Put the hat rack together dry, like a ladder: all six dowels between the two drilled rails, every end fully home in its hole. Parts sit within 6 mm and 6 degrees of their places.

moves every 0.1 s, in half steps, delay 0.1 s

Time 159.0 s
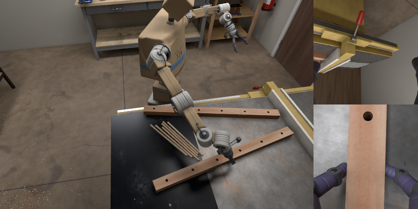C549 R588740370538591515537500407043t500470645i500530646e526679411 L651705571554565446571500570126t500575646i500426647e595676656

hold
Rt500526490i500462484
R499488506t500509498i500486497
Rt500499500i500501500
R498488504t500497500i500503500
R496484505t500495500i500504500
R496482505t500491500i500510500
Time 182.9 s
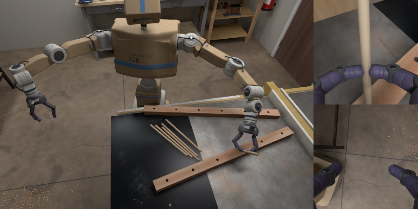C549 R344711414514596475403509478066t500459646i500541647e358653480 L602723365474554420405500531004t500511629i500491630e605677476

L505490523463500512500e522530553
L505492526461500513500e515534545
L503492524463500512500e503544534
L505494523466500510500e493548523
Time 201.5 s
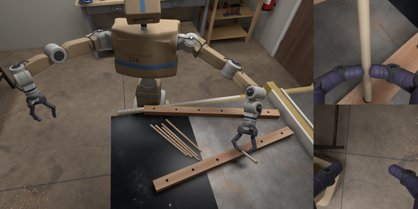C549 R344711414514596474403509478066t500459646i500541647e358653480 L603728368476565428405499530004t500512629i500491630e601678470

hold
L498492504
L498488504
L498480504
L498476504
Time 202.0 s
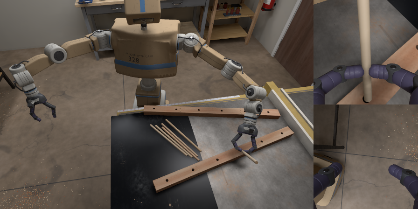C549 R344711414514596474403509478066t500459646i500541647e358653480 L602728368476565428405499530004t500512629i500491630e601677470

L498478504
L498484504
hold
hold
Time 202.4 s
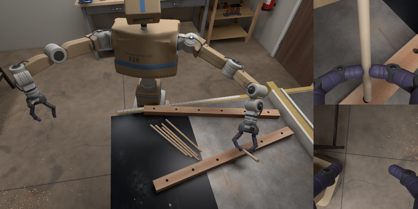C549 R344711414514596474403509478066t500459646i500541647e358653480 L602724368476565428405499530004t500512629i500491630e601676470

hold
L494492506496500500500
L488486508494500502500
L482480509489500502500e520508528
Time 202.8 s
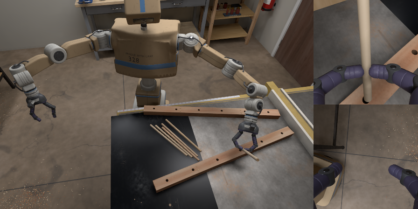C549 R344711413514596475403509478066t500459646i500541647e358653480 L602723368476564427405499530004t500512629i500491630e602676471

L478476510488500503500
L480480510489500502500
L485484507492500503500
L492490505
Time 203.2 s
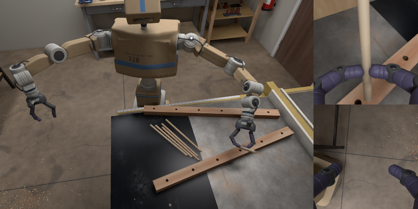C549 R344710414514596474403509478066t500459646i500541647e358653480 L598720369475559423405500530004t500512629i500491630e606678477

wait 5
L499496503
hold
hold
L499494506500506496500
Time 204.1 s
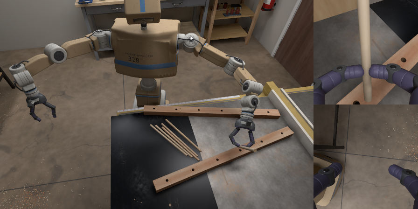C549 R344711414514596474403509478066t500459646i500541647e358653480 L597719369475557422405499530004t500512629i500491630e607678479

L497490509499516491500
L492486517499528484500
L488484522502540477500
L486484526503546472500
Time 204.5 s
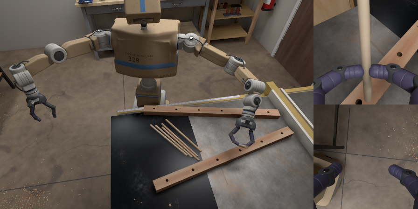C549 R344711414514596474403509478066t500459646i500541647e358653480 L596717371469560426410508544004t500512629i500491630e607676478

L480486527504552469500
L478490528503554467500
L475492528503554465500
L472498527505552463500e445440445
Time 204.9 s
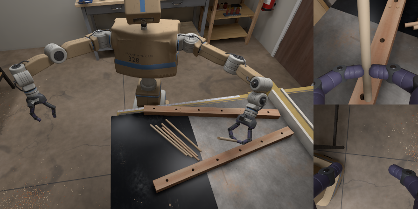C549 R344711414514596474403509478066t500459646i500541647e358653480 L593716376458569441436524573004t500512629i500491630e602667469

L470500527508550461500e446444454
L469506529509548459500e455458467
L468514532511548457500e458466472
L465520534513546458500e462472474
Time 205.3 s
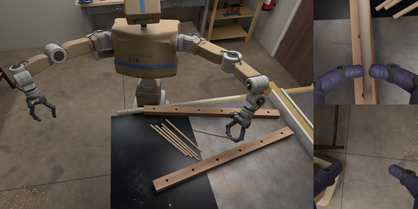C549 R344711413514596474403509478066t500459646i500541647e358653480 L587717381462583460474533591004t500512629i500491630e593656461

L464524537513546458500e469476482
L462526541513544458500e475480487
L463528545513544458500
L461530551512546456500
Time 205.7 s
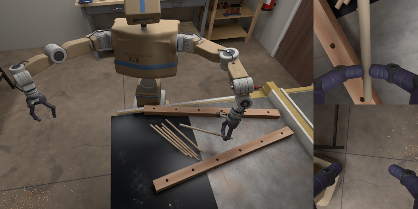C549 R344711413514596475403509478066t500459646i500541647e358653480 L581722387476594476510527596004t500512629i500491630e588651458

L462530553511544457500
L465530553511540462500e479486490
L471534552510536467500e474488486
L478542540508526476500
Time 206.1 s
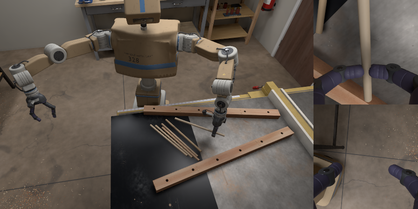C549 R344711414514596474403509478066t500459646i500541647e358653480 L573730399503599489549508587004t500511629i500491630e586648458

L487552528505516485500
L494552513503508493500
L499548506
L499538503
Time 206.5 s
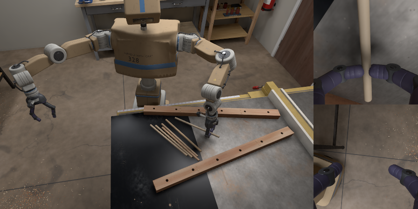C549 R344711414514596474403509478066t500459646i500541647e358653480 L571739403512599491558500581004t500512629i500491630e584651455

L500526504
L502514503
L501506502
hold
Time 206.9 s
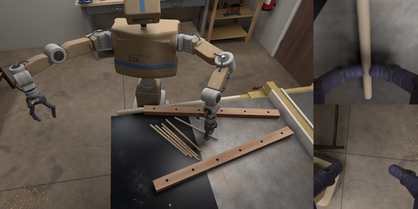C549 R344711414514596474403509478066t500459646i500541647e358653480 L571746403512599491558500581004t500512629i500491630e583654454

L501498502499500498500
L502498503
hold
Lt500487491i500522484
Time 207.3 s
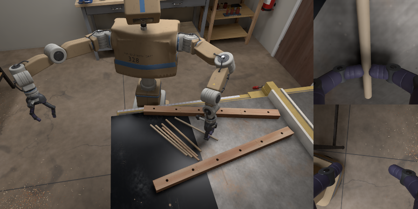C549 R344711414514596474403509478066t500459646i500541647e358653480 L571746403512599491558500581004t500512629i500491630e583655454

L500500504t500495497i500509495
L502502506t500501500i500499500
Lt500503500i500497500
L502494503t500505500i500495500
L501490502t500509500i500490500
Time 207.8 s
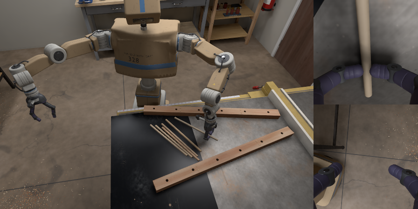C549 R344711414514596474403509478066t500459646i500541647e358653480 L571747404512599491558500581008t500514629i500489631e583655455

L501488502t500506500
L499478503t500503500i500495500
L499468503
L499458503t500499501
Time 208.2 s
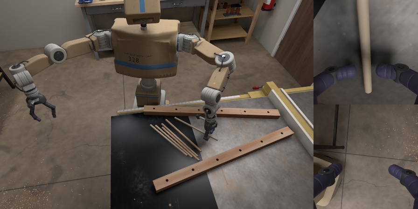C549 R344711414514596474403509478066t500459646i500541647e358653480 L571745404513599491558500581024t500521629i500481631e584654455

L502456503
L501462502
L501476502
L499486503
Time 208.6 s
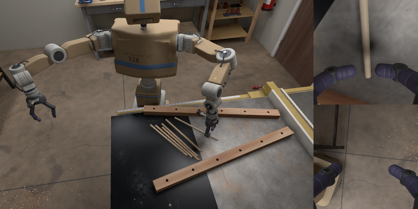C549 R344711414514596474403509478066t500459646i500541647e358653480 L571737404513599491558500581023t500520630i500480631e584650456

L500494504
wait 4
L501498502
hold
L502500503
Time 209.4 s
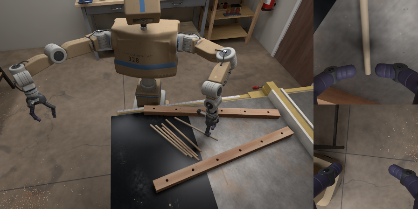C549 R344711414514596474403509478066t500459646i500541647e358653480 L571735404513599491558500581023t500520630i500480631e584649456

hold
hold
L501496502
L498502504501500502500
L493512507502500503500
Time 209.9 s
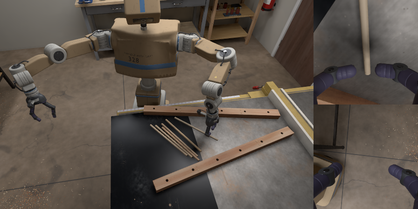C549 R344711414514596474403509478066t500459646i500541647e358653480 L571735404513599491558500581023t500520630i500480631e584649456

L487526513503498505500
L480538517504498507500
L480542517504498507500
L486536511503498505500
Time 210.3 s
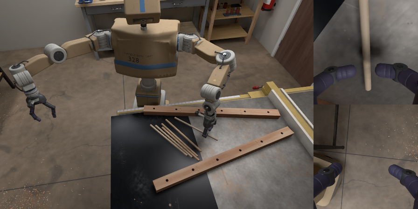C549 R344711414514596474403509478066t500459646i500541647e358653480 L568742406509599494558500582023t500520630i500480631e584652455

L494528509502498503500t500495500i500505500
L499514506
L500506504i500505500
Lt500497500i500505500
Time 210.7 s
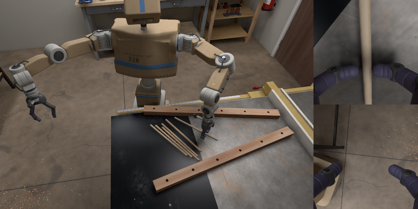C549 R344711414514596474403509478066t500459646i500541647e358653480 L566747407507600495557500582015t500516630i500484631e584656455

L499498503i500505500
Lt500497500i500505500
L501496502t500501500i500501500
Lt500494496i500510494
L502494503t500487491i500521485
